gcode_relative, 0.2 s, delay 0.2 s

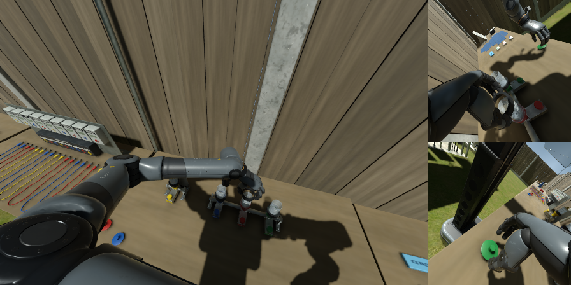R 162 -324 53, 1 0 -100, -20 98 0, 55, tips 17 11 124, 27 82 125, 6 82 125, -16 83 121. L 475 -36 199, -1 -1 -100, -2 100 0, 53, tips 17 -11 123, 27 -80 124, 6 -82 125, -15 -74 121. Base. Camera 129 24 812, 70 21 -68, 29 -96 0

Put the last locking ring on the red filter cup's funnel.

T1 G91 G1 X0.0 Y0.0 Z0.0 A0.0 B0.0 C0.0 S54.7
T2 G91 G1 X-0.9 Y0.4 Z-12.2 A0.0 B0.0 C0.0 S38.0
